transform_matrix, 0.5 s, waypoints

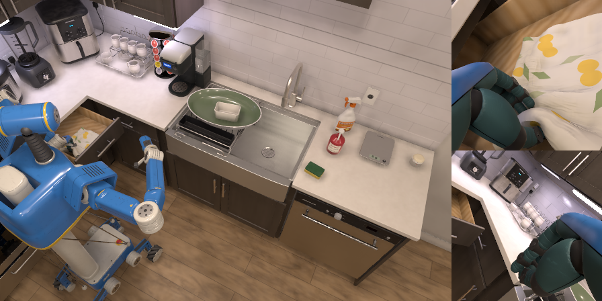R 419 -196 1121, 25 34 -91, 54 73 42, 0, tips 10 44 120, 23 46 124, 3 52 126. L 338 407 781, 0 0 -100, -70 -72 0, 30, tips 15 -27 124, 21 -73 126, 5 -72 126. Base. Camera -277 -1059 2468, 53 30 -79, 52 -85 3
right matrix: -0.807 0.535 0.250 0.419 0.591 0.731 0.342 -0.196 0.001 0.423 -0.906 1.121; gripper: 0.000; thumb: 0.010 0.044 0.120; index: 0.023 0.046 0.124; middle: 0.003 0.052 0.126
left matrix: 0.716 -0.698 0.000 0.338 -0.698 -0.716 -0.003 0.407 0.003 0.002 -1.000 0.781; gripper: 0.030; thumb: 0.015 -0.027 0.124; index: 0.021 -0.073 0.126; middle: 0.005 -0.072 0.126
base: 0.000 0.000 0.000

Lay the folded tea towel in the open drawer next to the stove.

right matrix: -0.807 0.535 0.250 0.419 0.591 0.731 0.342 -0.196 0.001 0.424 -0.906 1.121; thumb: 0.008 0.043 0.121; index: 0.023 0.047 0.124; middle: 0.003 0.050 0.126
left matrix: 0.529 -0.849 -0.017 0.353 -0.848 -0.529 0.026 0.389 -0.032 0.001 -1.000 0.872; gripper: 0.038; thumb: 0.015 -0.020 0.124; index: 0.021 -0.073 0.125; middle: 0.004 -0.074 0.126
